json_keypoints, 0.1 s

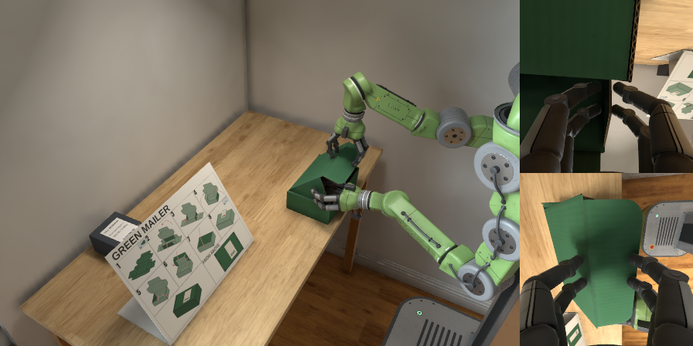R 523 -39 192, 4 0 -100, -100 0 -4, 59, tips 18 -38 147, 18 38 146, -18 38 147, -18 -37 147. L 554 90 113, 97 3 -24, -4 100 -5, 15, tips 18 16 146, 18 -15 147, -18 -14 146, -18 14 146. Base. Camera 143 1067 1042, 42 -65 -63, -84 -54 -1
{"right": {"points": [518.6, -39.1, 311.7, 562.6, -39.1, 193.2, 483.3, -39.0, 190.3], "thumb": [18.5, -37.8, 146.5], "index": [18.4, 37.6, 146.4], "middle": [-18.4, 38.1, 146.8], "ring": [-18.4, -37.4, 147.0]}, "left": {"points": [437.6, 87.0, 141.8, 553.4, 107.5, 112.2, 554.8, 72.9, 113.8], "thumb": [18.2, 16.1, 146.3], "index": [18.4, -14.7, 146.6], "middle": [-18.4, -14.3, 146.5], "ring": [-18.4, 14.5, 146.3]}, "base": [0.0, 0.0, 0.000]}

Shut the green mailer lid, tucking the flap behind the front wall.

{"right": {"points": [518.4, -39.0, 311.5, 562.8, -39.1, 193.0, 483.0, -38.9, 190.1], "index": [18.4, 37.1, 146.3], "middle": [-18.4, 37.1, 146.9], "ring": [-18.4, -36.9, 147.0]}, "left": {"points": [435.5, 87.1, 142.0, 551.3, 108.5, 112.5, 552.7, 72.1, 114.2], "thumb": [18.2, 16.8, 146.3], "index": [18.4, -16.1, 146.7], "middle": [-18.4, -15.6, 146.5], "ring": [-18.4, 15.9, 146.3]}, "base": [0.0, 0.2, 0.000]}
